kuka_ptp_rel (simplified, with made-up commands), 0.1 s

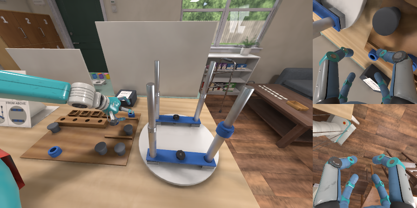R joints 40 105 -23 129 -68 93 -46, 296 -400 1236, 0 0 -100, 1 -100 0, 47, tips 0 -30 123, 29 0 123, 0 30 123, -30 0 123. L joints 3 63 -41 107 12 -34 71, 415 393 883, 67 -9 -73, -74 -16 -66, 66, tips 0 40 123, 39 0 123, 0 -39 123, -39 0 123. Torso joints 612. Base. Head 32 36. Camera 150 46 1222, 69 43 -59, 53 -85 0

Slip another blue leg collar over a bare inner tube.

R: PTP_REL {A1 0.03, A2 -0.07, A3 -0.01, A4 -0.01, A5 -0.03, A6 0.05, A7 0.04}
R: GRIP(46.4)
L: PTP_REL {A1 -1.29, A2 -2.01, A3 2.14, A4 -0.01, A5 -1.26, A6 -1.47, A7 2.36}
L: GRIP(65.6)
